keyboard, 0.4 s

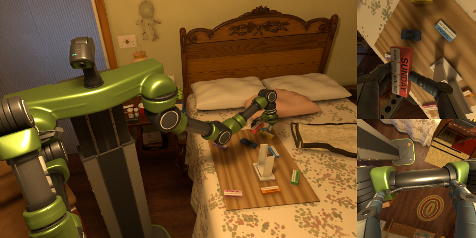R -396 471 478, 0 100 0, 50 0 -87, 126, tips 0 -75 146, 12 74 147, -12 74 147. L 431 899 1191, -22 94 25, 67 34 -66, 28, tips 0 -7 136, 12 -52 150, -12 -53 150. Base. Camera 1881, -4 55 83, 100 7 0

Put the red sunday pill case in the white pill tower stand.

L> d23 f19 s71 k2 q30 l3 x15
